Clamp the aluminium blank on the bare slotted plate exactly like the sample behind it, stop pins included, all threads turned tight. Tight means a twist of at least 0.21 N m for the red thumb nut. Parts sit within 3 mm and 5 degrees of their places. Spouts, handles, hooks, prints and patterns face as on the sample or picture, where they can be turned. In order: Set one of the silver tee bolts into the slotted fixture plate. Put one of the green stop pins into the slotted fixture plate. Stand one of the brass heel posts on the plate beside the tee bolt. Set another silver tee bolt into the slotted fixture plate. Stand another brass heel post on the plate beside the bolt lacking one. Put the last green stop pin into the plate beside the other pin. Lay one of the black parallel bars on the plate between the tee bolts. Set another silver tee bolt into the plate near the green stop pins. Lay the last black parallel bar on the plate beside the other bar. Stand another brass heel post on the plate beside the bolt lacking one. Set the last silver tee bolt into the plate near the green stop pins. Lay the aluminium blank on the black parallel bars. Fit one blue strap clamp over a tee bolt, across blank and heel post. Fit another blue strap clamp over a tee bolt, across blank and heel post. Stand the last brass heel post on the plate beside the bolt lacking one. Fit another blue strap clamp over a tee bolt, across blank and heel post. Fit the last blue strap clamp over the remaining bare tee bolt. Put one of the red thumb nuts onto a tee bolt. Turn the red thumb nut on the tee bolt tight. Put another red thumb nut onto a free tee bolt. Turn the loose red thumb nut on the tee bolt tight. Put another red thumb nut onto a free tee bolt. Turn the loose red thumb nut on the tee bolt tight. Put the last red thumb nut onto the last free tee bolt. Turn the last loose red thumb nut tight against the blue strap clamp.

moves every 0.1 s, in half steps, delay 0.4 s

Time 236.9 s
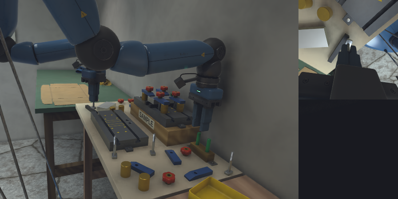C515 R543560406500600500544500410027e471504371 L445565469500600500445500417006e370515443

hold
hold
hold
L502498498500498500500
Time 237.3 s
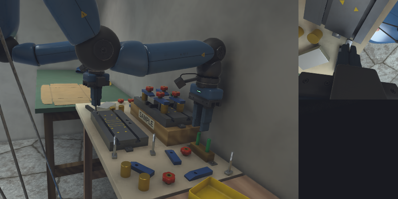C515 R543560406500600500544500410027e471504371 L448567463500600500425500434006e371515445

L503498495500494500500
L503500492
L503500490
L505498491
L505498491
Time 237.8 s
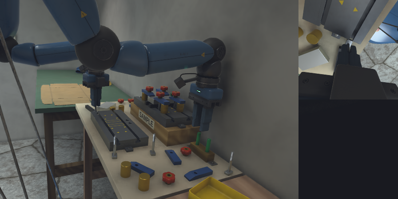C515 R543560406500600500544500410027e471504371 L448568463500600500425500433006e371515445

L503498492
hold
hold
hold
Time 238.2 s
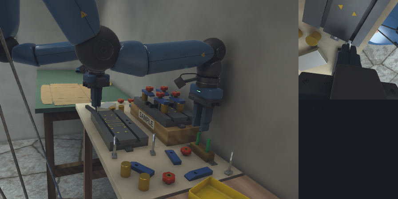C515 R543560406500600500544500410027e471504371 L449568461500600500427500432006e371515445

R500506500 L507500489
R500514500500498500500 L512500474
R500524500 L524498452
R500532500 L531500433
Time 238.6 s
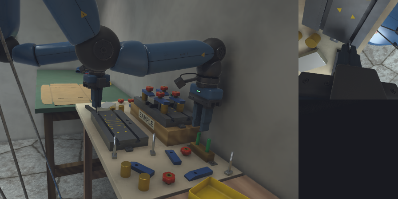C515 R543560406500600500544500410027e471504371 L450568460500600500427500432006e371515446

R500532498502500500500 L534500426
R500528498 L533498431498498500500
R498520500 L523498448
R498510500500500500472 L514500470498500500510
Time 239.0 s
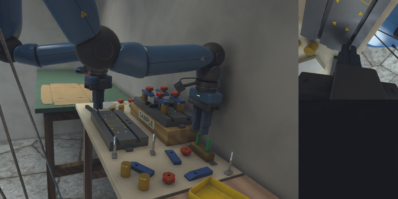C515 R543564406500600500545500411027e471504371 L454568453500600500427500432006e373516447

L506500485
R500500500
L498498500500500500500
hold
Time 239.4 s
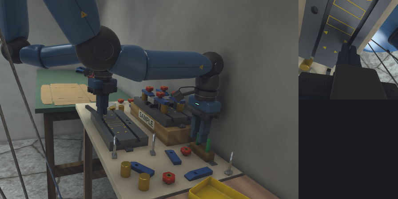C515 R543570406500600501545500411027e471504371 L460568440500600500428500431006e380516448

L500500500
hold
hold
hold
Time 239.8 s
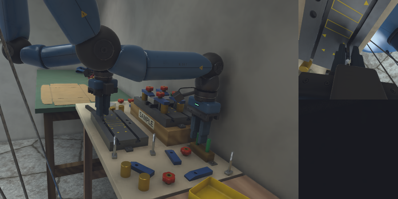C515 R543570406500600500545500411027e472504371 L460568439500600500427500431016e381516448

hold
R500496500 L500496500
R498480500 L500482500
R493460497 L500464502
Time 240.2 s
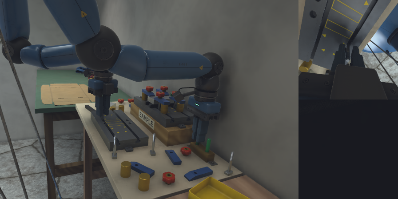C515 R543570406500600500545500411010e472504371 L460568439500600500427500431016e381516448

R473442482500494500500 L501438508500496500500
R449436465500490500500 L505422520500490500526
R421456453500484500500 L514442557500474500500
R400482450498480500500 L525476591500456500500
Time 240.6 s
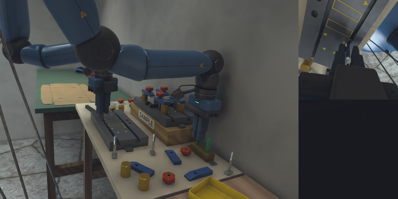C515 R543567406500600501545500411010e471504371 L460565439500600500427500431016e381516448

R388496482498476502500 L530494611500448502500
R390500524500474502500 L530500615502446502500
R404502566500476502500 L530502615502444500500
R420502594500478500500 L530508611502448500500
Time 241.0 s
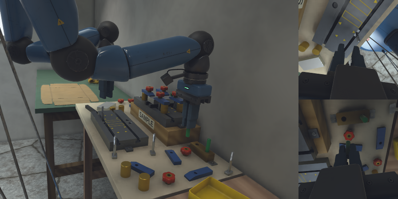C515 R533557399501600501551500414010e461510366 L462553445500600499435500424019e385516447

R428500605500478500500 L525528591502458500500
R430500607500478502500 L517548564502470500500
R430500607500480502500 L507560533502484500500
R430502605502480502500 L501560510500494500500
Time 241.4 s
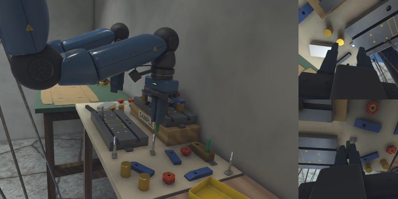C515 R508556405500600500568500426010e444515360 L469552473500600499475499403042e394515451

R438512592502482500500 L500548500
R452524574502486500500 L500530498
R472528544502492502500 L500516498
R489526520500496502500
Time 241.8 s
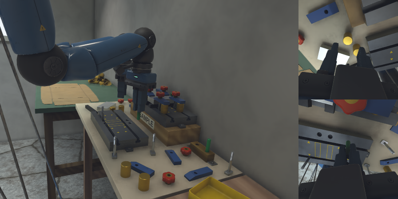C515 R492557428500600500578500438010e443514366 L472563484499600499494499400042e399514455

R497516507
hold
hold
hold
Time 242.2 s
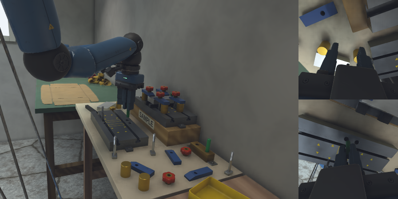C515 R484561441500600500583500445010e443513372 L472569484500600499494499400042e399514455

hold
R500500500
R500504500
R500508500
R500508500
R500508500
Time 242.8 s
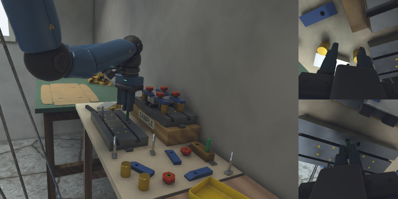C515 R483563441500600500584500445010e443513373 L472569484500600499494499400042e399514454

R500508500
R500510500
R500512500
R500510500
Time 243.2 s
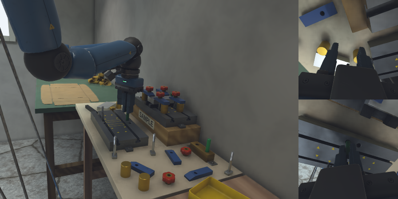C515 R483564442500600500584500445010e443513373 L472569484500600499494499400042e399514454

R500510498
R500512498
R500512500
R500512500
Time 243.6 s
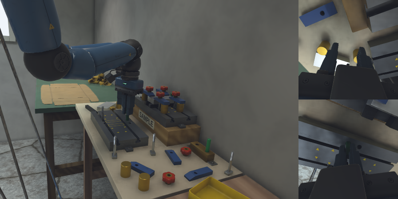C515 R483566442500600500584500445010e443513373 L472569484500600499494499400042e399514454

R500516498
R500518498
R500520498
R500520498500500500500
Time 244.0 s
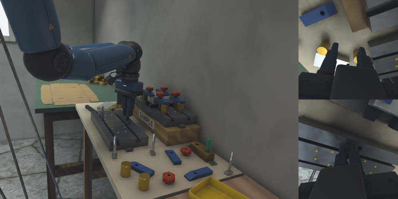C515 R483568442500600500584500445010e443513373 L472569484500600499494499400042e399514454

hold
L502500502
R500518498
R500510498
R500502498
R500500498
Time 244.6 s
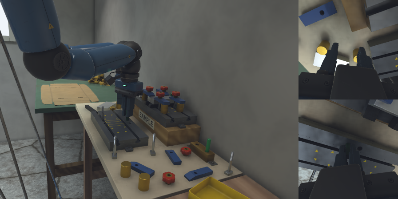C515 R483568442500600500584500445010e443512373 L472568484500600499494499400042e399514454

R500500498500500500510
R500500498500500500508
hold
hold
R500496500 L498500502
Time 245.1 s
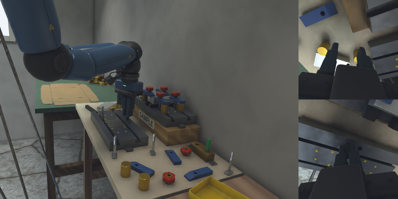C515 R483568442500600500584500445010e443513373 L472569484500600499494499400042e399514455

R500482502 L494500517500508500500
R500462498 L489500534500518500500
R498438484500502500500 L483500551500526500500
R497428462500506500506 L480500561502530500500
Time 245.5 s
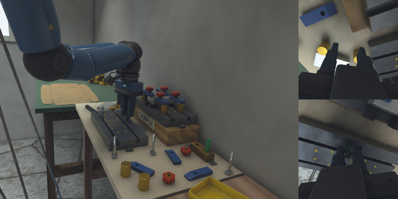C515 R483568441500600500584500445018e443513372 L472568484500600499494499400042e399514454

R495452424500510500500 L483500551502526500500
R492484390500514500500 L488500532500516500500
R490500376498516500500 L496500513500508500500
R492502374498518500500
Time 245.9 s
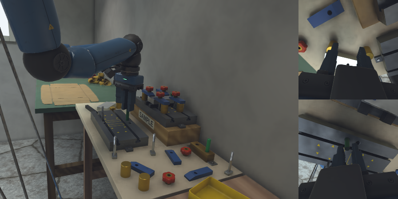C515 R483560440500600500583500445018e443513372 L470569491500600499482499402042e399514456

R492502376500518500500
R491504380498516500500
R492514398498514500500
R495526422498512500500
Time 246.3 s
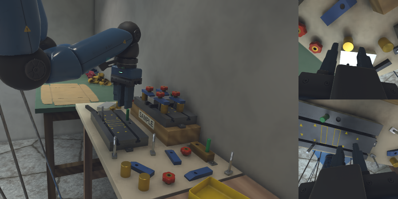C515 R482553419500600501578500437024e435516357 L467569499500600499468499405042e399514458

R497532454
R497528482
R499516494
hold
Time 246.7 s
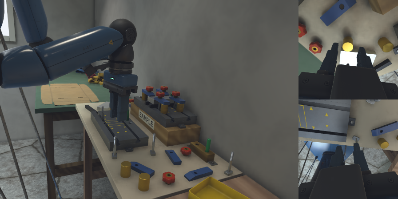C515 R481554394500600501569501428024e421515344 L467569499500600500468500405042e399514458

R500500500
hold
hold
hold
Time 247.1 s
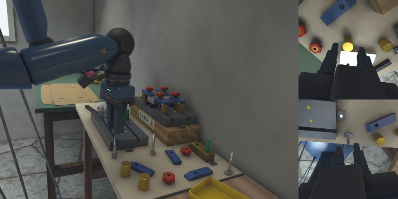C515 R480560388500600500567500426024e417514341 L467569499500600500468500405042e399514458

L500516500
L500534502
L498536500
L500526500500500500460
L500514500500500500460
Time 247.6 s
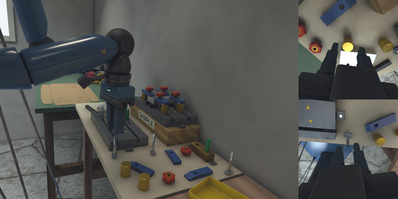C515 R480560388500600500567500426024e417514341 L467569499500600500468500405042e399514458

L500504500502500500460
L500500500502500500464
hold
hold
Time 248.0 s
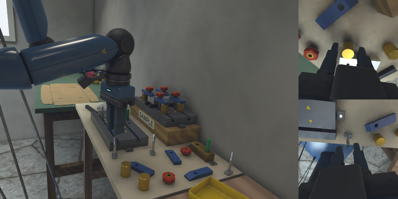C515 R480560388500600500567500426024e417514341 L467576499499600500468499405042e399514458

L500498500
L500484498
L499466494
L494448475
L489438451
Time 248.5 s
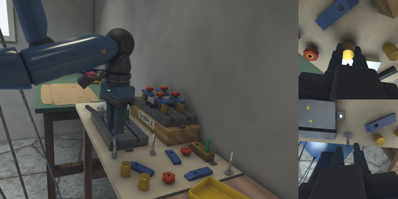C515 R480560388500600500567500426024e417514341 L467576499500600500468500405025e399514458

L483454422
L478478400
L474494391498500500500
L476498390
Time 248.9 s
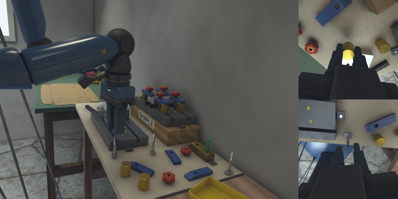C515 R480560388500600500567500426024e417514341 L467570497500600500468500405025e398514457

L476500390
L477502394
L479506408
L483508426
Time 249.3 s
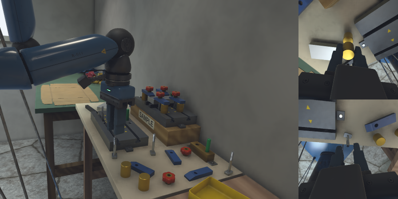C515 R480560388500600500567500426024e417514341 L462563473500600501468500405025e388516450

L491512453
L497514476
L499510490
hold
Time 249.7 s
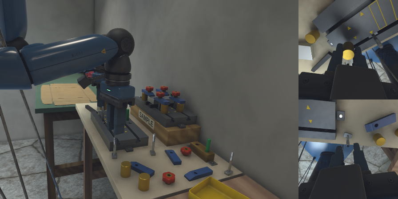C515 R480560388500600500567500426024e417514341 L458564454500600501468500405025e379516447

L500498500
hold
hold
hold
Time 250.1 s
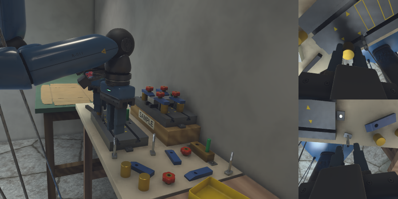C515 R480560388500600500567500426024e417514341 L456567447500600500468500405025e377516448

R500514500500502500500 L500502500
R500530500 L498506500
R500542500500502498500 L498506500
R500548500 L500504500
R498538500 L500502500
R498524500500500500476 L500502500500500500510
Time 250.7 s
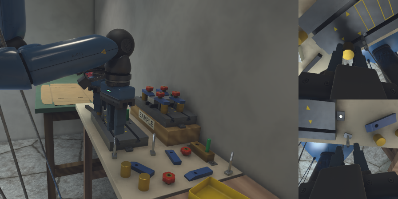C515 R480561388500600500567500426024e417514341 L456567447500600500468500405025e377516448

R500512498
hold
hold
hold
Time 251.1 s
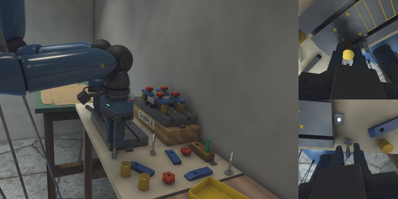C515 R480571388501600500566500425024e416514341 L456568447500600500468500405025e377516448

hold
R500496502 L500496500
R501488506500494500500 L500480502
R503478510500488500500 L502462512500502500507
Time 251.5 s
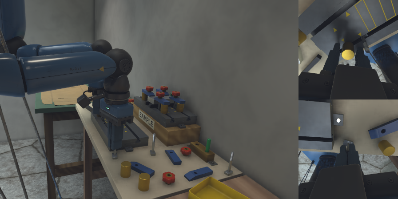C515 R480572388500600500566500425006e416514340 L456568447500600500468500405035e377516448

R509478519500476500500 L510450543500510500500
R512484527500466500500 L521450576500520500500
R512494525500470502500 L526472599500526500500
R508498515500480502500 L527500607500528500500
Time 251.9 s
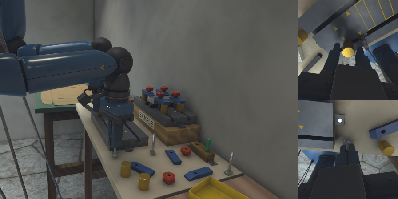C515 R480571389500600500568500427006e416514341 L456565448500600500468500405035e377516448

R503498508 L523532588502522500500
L515552561502516500500
L506548531
L501534510
